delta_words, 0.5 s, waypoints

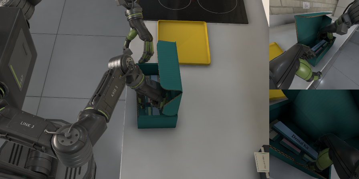R 69 979 637, 1 98 -18, 100 0 3, 37, tips 15 11 124, 15 83 126, 6 44 74, -10 40 66, -21 40 59. L 0 939 828, -36 73 -59, -84 3 54, 54, tips 15 -12 124, 21 -81 125, 4 -81 125, -13 -82 122, -27 -84 109. Base. Camera 1023, 0 81 59, 100 0 0

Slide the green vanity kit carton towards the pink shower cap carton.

R down 24 tipaway 0 open 1t500499501i500500500m500499500r500500500l500500499 L left 1 down 4 tipaway 1 tipleft 1 open 1t500500500i498498499m500500500r500500500l500500500 B500499500
